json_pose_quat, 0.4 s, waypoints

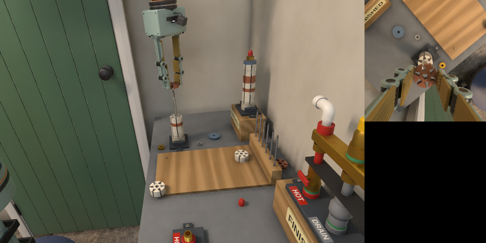R 715 255 274, 1 0 -100, -76 -66 -1, 46. Base. Camera 737 -580 534, 0 89 -46, 100 -5 -9
{"arm": {"position": [0.715, 0.255, 0.274], "rotation": [0.002, -0.910, 0.415, -0.003], "gripper": 0.046}, "base": [0.000, 0.000, 0.000]}

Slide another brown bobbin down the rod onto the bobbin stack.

{"arm": {"position": [0.716, 0.254, 0.205], "gripper": 0.042}}
